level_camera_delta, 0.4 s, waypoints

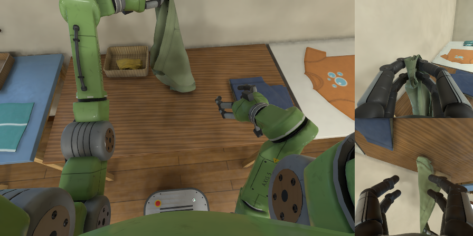R 184 481 331, -16 64 75, -89 23 -39, 60, tips 18 -38 146, 18 38 146, -18 38 147, -18 -38 147. L -52 267 591, 67 13 73, 70 23 -68, 0, tips 16 7 148, 18 -8 148, -18 -7 148, -18 9 148. Base. Head -5 62. Camera 802, 0 88 47, 100 0 0

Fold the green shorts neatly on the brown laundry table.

R500500501500500500499t500499500i500500499m500500500r500500500 L501500501500500500500t502468480i500542470m500542469r500458470 B500500500
